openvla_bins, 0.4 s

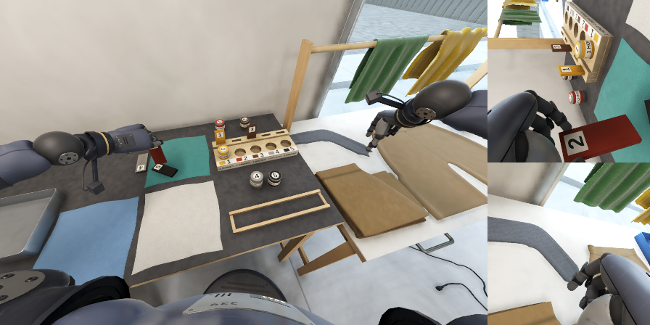R 412 -74 532, -1 64 77, 43 -69 58, 38, tips 15 10 124, 15 83 126, 6 44 74, -10 40 66, -22 39 60. L -317 -62 551, -17 -11 98, -96 24 -13, 20, tips 15 -26 124, 15 -77 125, 6 -45 64, -10 -41 58, -22 -41 52. Base. Head 5 50. Camera 1393, 0 -64 -77

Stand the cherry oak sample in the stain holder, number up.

128 128 128 128 128 128 101 128 128 128 128 128 128 128 128 128 128 128 128 128 128 128 172 112 129 148 125 131 13 128 128 128 128 128 128 128 128 128 128 128 128 128 128 128 128 128 128 128 128
